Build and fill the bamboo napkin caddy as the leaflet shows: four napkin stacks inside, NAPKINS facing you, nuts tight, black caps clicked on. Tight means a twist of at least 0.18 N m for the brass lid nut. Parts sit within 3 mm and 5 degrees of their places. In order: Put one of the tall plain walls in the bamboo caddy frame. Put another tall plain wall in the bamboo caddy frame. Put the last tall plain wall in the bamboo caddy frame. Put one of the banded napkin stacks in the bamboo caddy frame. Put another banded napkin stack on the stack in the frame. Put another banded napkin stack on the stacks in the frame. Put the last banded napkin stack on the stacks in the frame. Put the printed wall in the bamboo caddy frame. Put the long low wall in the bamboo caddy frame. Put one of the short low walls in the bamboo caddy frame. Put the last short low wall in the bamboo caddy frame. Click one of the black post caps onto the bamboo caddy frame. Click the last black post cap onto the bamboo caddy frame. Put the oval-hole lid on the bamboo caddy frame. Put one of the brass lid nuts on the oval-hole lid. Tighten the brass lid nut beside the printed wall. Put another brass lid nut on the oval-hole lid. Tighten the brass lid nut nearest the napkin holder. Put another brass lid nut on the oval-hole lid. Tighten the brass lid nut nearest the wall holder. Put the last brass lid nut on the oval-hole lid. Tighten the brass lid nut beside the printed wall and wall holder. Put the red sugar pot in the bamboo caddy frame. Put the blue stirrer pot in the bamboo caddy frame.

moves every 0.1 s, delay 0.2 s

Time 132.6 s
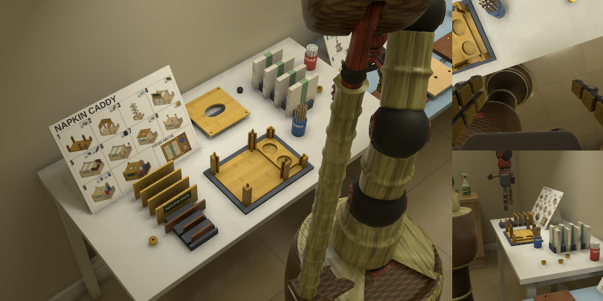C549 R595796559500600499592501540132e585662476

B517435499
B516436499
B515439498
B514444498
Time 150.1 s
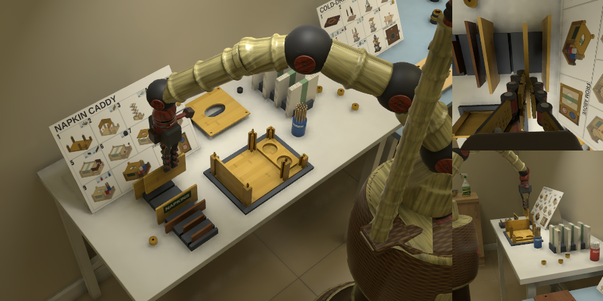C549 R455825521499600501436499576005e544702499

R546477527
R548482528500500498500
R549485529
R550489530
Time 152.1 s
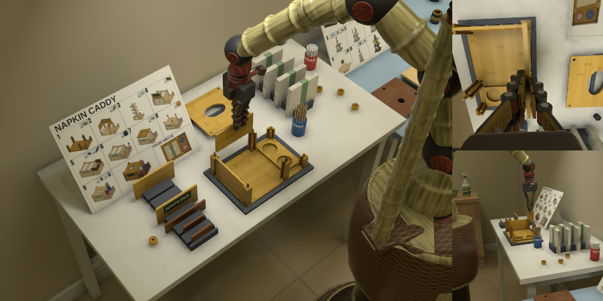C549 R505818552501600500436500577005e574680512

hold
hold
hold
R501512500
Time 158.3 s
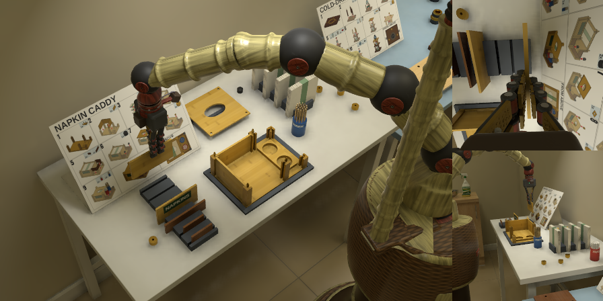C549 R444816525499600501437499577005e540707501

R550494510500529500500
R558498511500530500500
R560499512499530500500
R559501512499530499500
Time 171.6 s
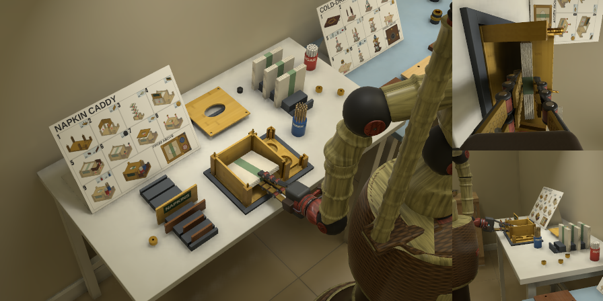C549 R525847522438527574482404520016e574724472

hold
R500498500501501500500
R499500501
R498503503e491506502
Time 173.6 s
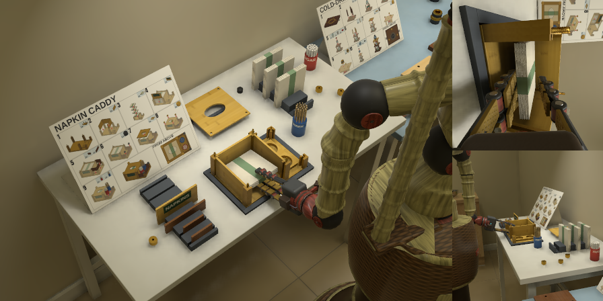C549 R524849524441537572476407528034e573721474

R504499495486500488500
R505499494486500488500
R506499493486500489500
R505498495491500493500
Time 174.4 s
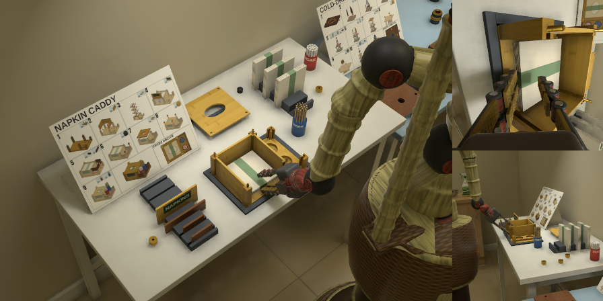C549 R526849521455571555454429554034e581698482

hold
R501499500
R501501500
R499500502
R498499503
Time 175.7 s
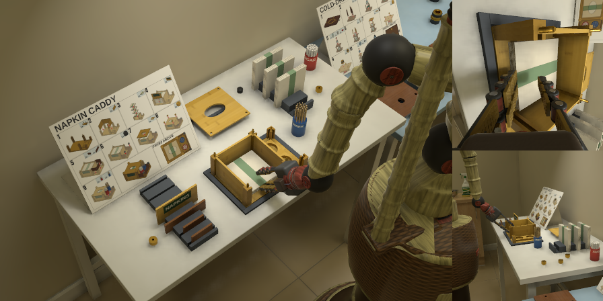C549 R526845521456571555454430554034e582697482

R505449519501501490500
R507457532501502487500
R511469544501503485500
R513479551501503485500
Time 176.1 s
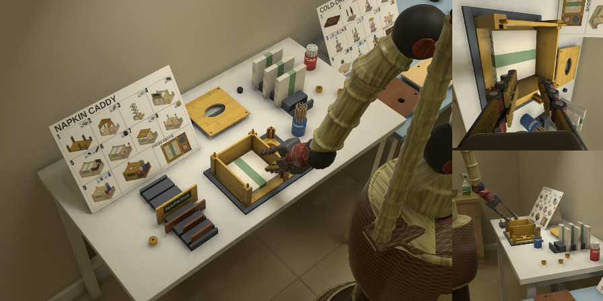C549 R528824526464575556447434554034e593679482

R515485554500502486500
R515487554499502487500
R516489554497502488500
R516490555496503490500
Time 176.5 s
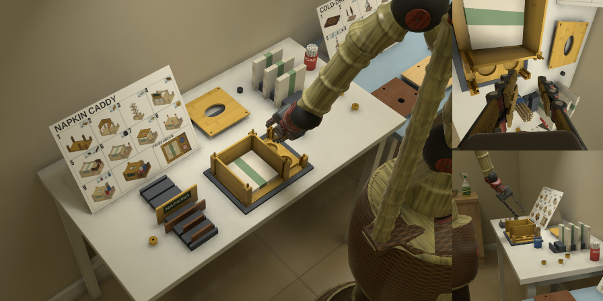C549 R533816547483581556436448556034e593669491

R515491556494503492500
R515492555492502493500
R515494555491502495500
R515495554490502496500
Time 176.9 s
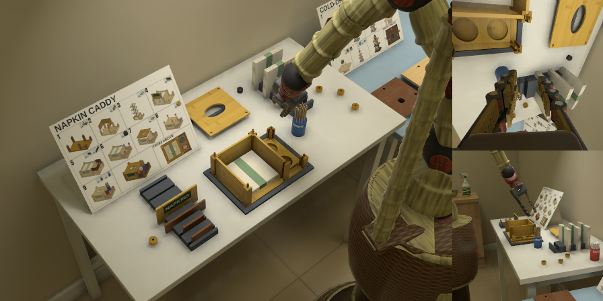C549 R539813571496587548431463562034e591666504

R515496553488502497500
R514497552487502499500
R514499552486503501500
R515500552485503501500
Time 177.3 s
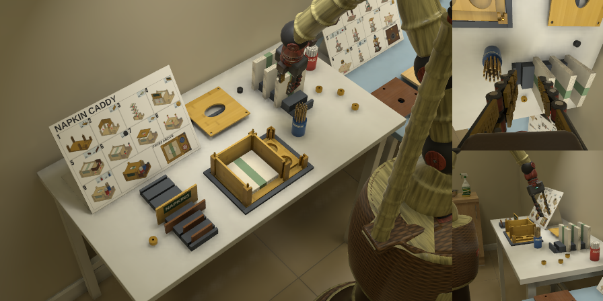C549 R544812594502595532432478570034e591667519

R514503551484502502500
R513507547485502503500
R509517533490502502500
R505527516495501501500
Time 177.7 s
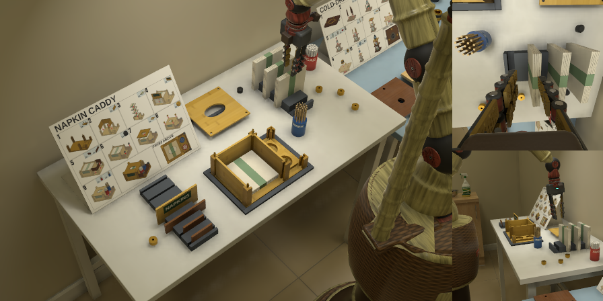C549 R549813617501600508435495576034e592676539

R502529503
R502525499
R502514498
R502505499
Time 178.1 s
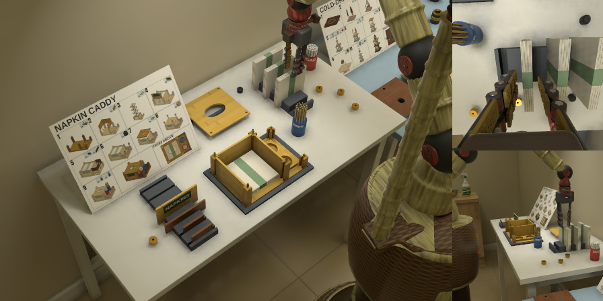C549 R551825624500600500436500577034e591688552

hold
hold
R500498500500500500466
hold
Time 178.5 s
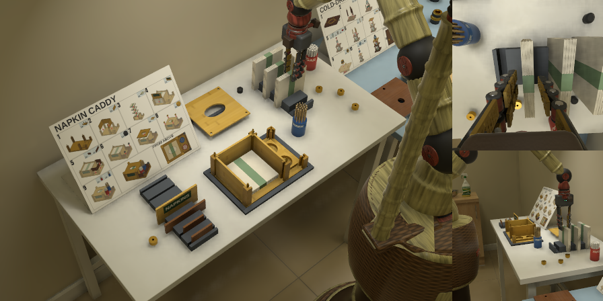C549 R551828624500600500436500577034e590689553

hold
hold
hold
hold
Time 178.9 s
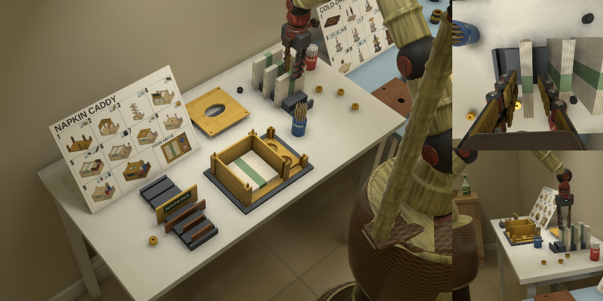C549 R551828624500600500436500577034e590690553

hold
R501496499
R501481499
R501464499
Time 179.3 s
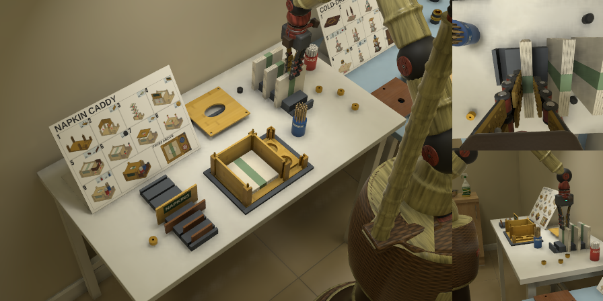C549 R551828624500600500436500577017e590690553

R501450499
R501446496501500500500
R498447488504499499500
R495453478507498498500
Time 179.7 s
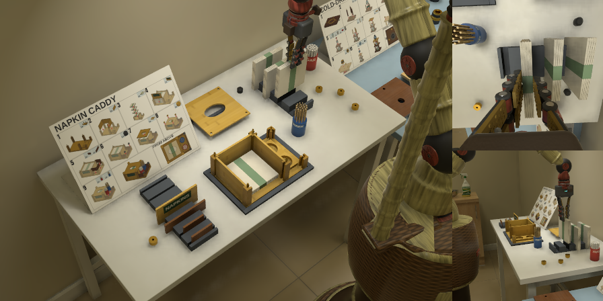C549 R551812623500600501436499577016e592683548

R492467464511498498500
R489480454514498498500
R488492449516497498500
R487498448516497499500
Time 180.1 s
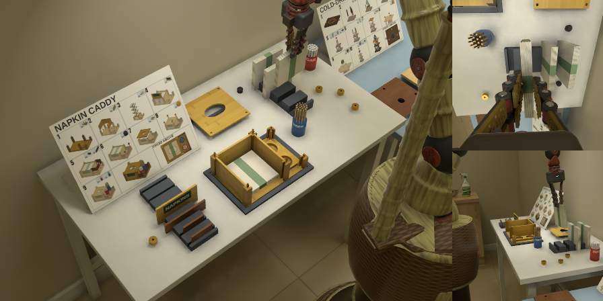C549 R548796612501599515434490575016e596670532

R487503449516497501500
R488504449515497502500
R489505449514498504500
R488506450514498506500
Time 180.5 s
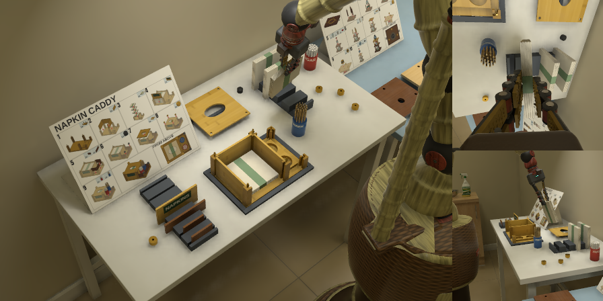C549 R542796590501592539431472567016e598661512

R488509451513497508500
R488510453512497510500
R489511455512497512500
R490513457511497514500
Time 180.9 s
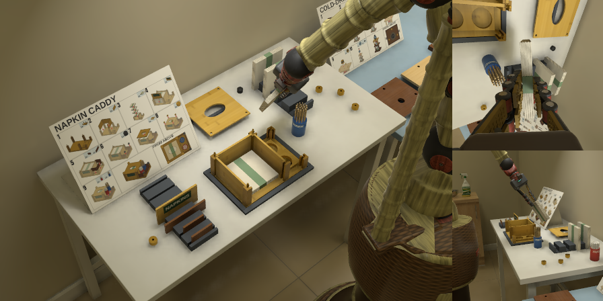C549 R537799568491581558432452556016e599660498

R491514459510497515500
R491515462509496516500
R491515466507496517500
R491515468506496518500
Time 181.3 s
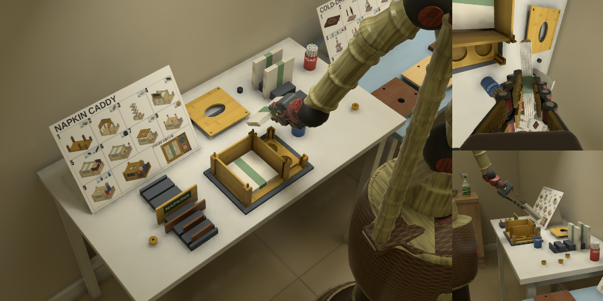C549 R532805550473566570442431543016e598666489

R492514469506496518500
R493515469507496518500
R493516470507496517500
R492518470507496517500
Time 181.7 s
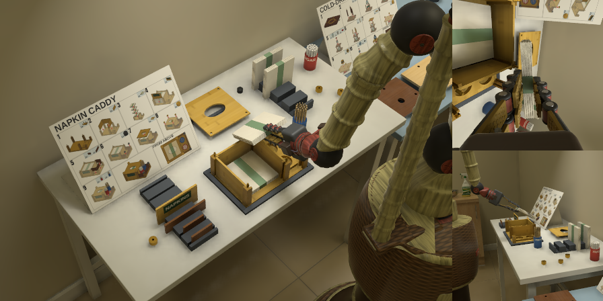C549 R528813536454549574460414532016e592677483

R494526475505496514500
R497536481504497511500
R499542489502498507500
R501543496501499503500
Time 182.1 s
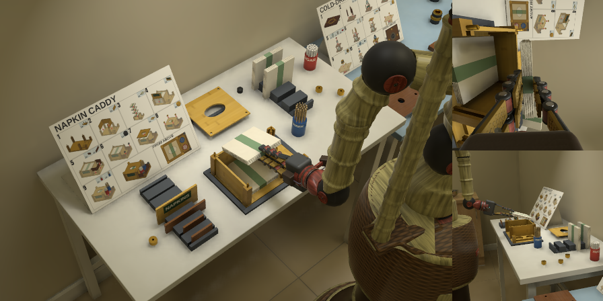C549 R524823524441530574479405522016e580695474

R502537501
R502530501
R502518500
R502506500e500507499
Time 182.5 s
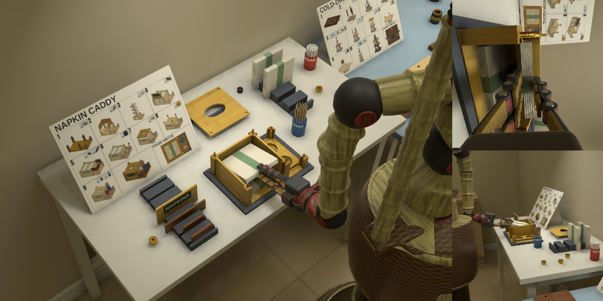C549 R524841522438526574483403520016e568717471

R502499500e503502500
Re501500500
hold
hold
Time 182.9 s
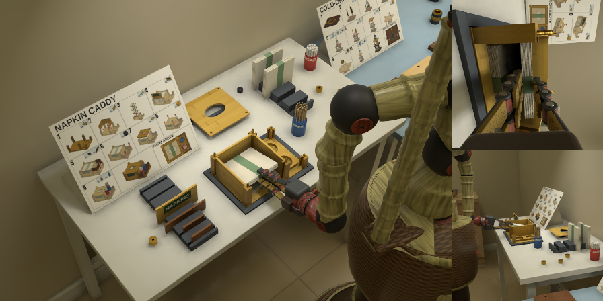C549 R524844522438526574483403520016e567722471

hold
R500499500
hold
hold
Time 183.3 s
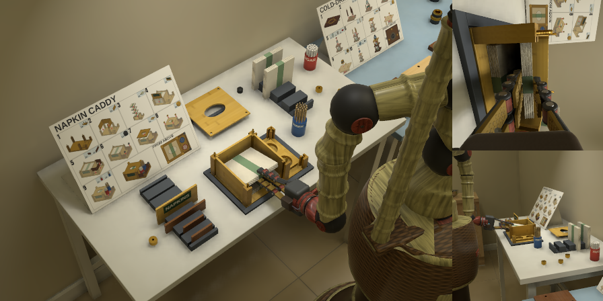C549 R524844522438526574483403520016e567722471

R502498500500500499500
R503498501
hold
hold
hold
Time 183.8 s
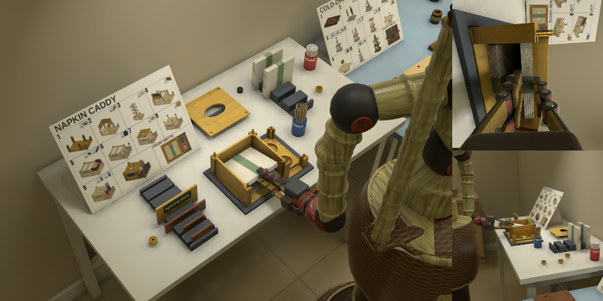C549 R524844523438526574483404520016e567721471

hold
hold
R502498499
hold
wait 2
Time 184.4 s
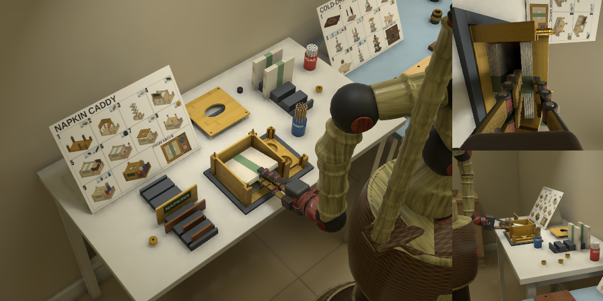C549 R524844523438526574482404520016e567721471

R501499499501500500518
hold
R501498500500500500500
R501498500
hold
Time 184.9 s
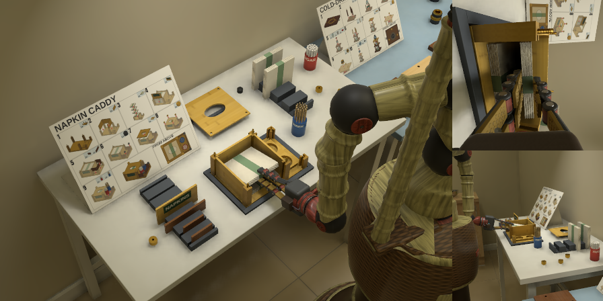C549 R524844523439526575483403519016e566722470

hold
hold
hold
R501498500498500498500
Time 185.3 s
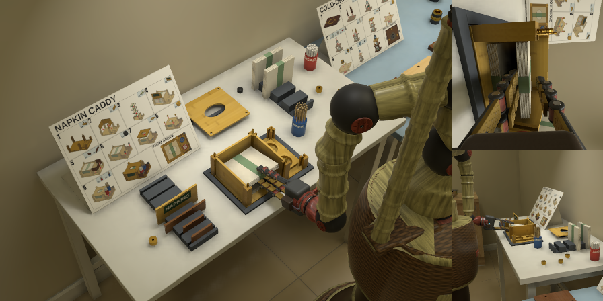C549 R524844523439526574482403519033e567722471

R501498500493500495500
R501498500489500492500
R501499500487500489500
R503499499486501488500
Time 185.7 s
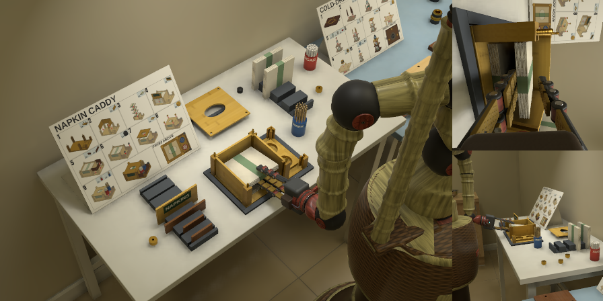C549 R524844523440532573479405524034e568718472

R503499496486501488500
R505499494486500488500
R506499493485500488500
R505499495488500491500
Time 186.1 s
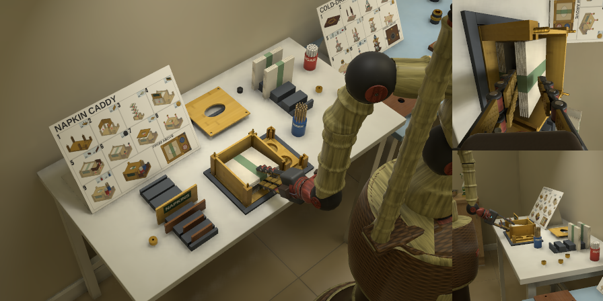C549 R525844522448555565464417542034e574703477

R502501499
R499502502
R497500503
R497498504
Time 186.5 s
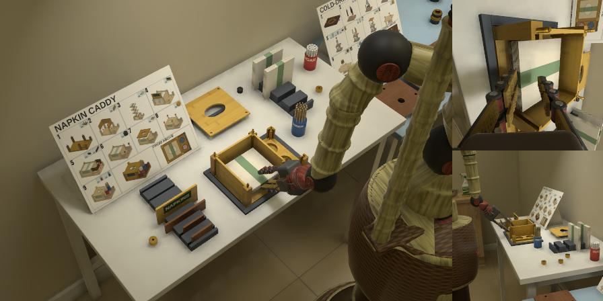C549 R526845521455571555454429554034e578694481

R499498504
hold
R501498501500500500500
R503490497500500499500
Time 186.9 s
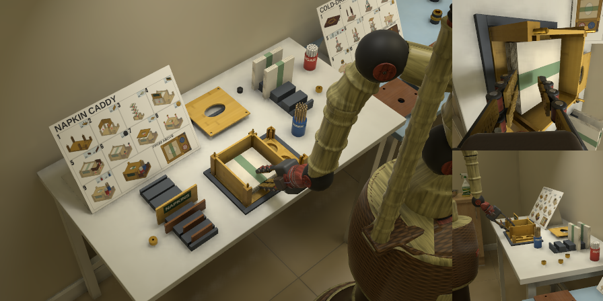C549 R525845522455571555454429554034e578694482

R506476492
R507461495500501497500
R506452504501501494500
R504453518501501491500
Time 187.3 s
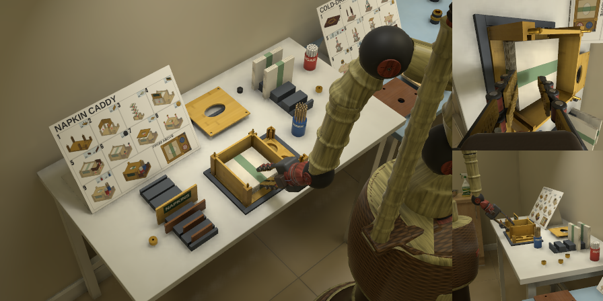C549 R526841521456571555454430554034e581690481

R505461533501502488500
R506471544501503486500
R507480550502503486500
R508486552501502486500
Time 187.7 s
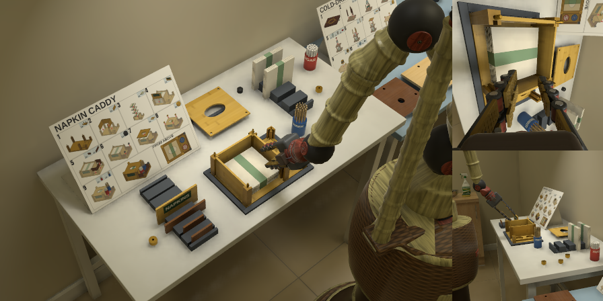C549 R528823528466576556446436554034e591674484

R510488553500502487500
R510488553498502489500
R510490554497502491500
R509491554496502492500
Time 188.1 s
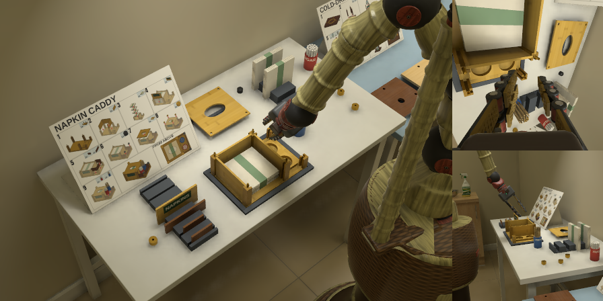C549 R531816550484581556435448556034e589668494

R509492554495502493500
R508493553494502494500
R509494553493502495500
R509495553491502496500
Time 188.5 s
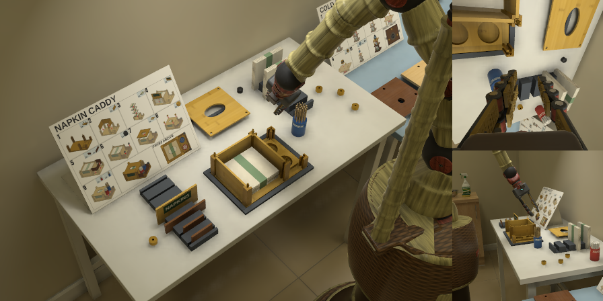C549 R534813573495586550431461561034e587667507

R509495553490502498500
R509497552489502499500
R509498552487502500500
R509499552486502501500
